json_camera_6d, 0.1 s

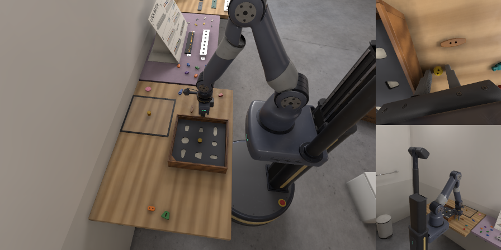R 72 -51 1067, -1 56 83, 2 -83 56, 34. Base. Camera 871, 1 -56 -83
{"arm": {"position": [0.072, -0.051, 1.067], "rotation": [-1.000, -0.019, 0.007, 0.020, -0.826, 0.563], "gripper": 0.034}, "base": [0.000, 0.000, 0.000]}

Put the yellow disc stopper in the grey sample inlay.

{"arm": {"position": [0.073, -0.049, 1.070], "rotation": [-1.000, -0.019, 0.007, 0.020, -0.826, 0.563], "gripper": 0.018}, "base": [0.000, 0.000, 0.000]}
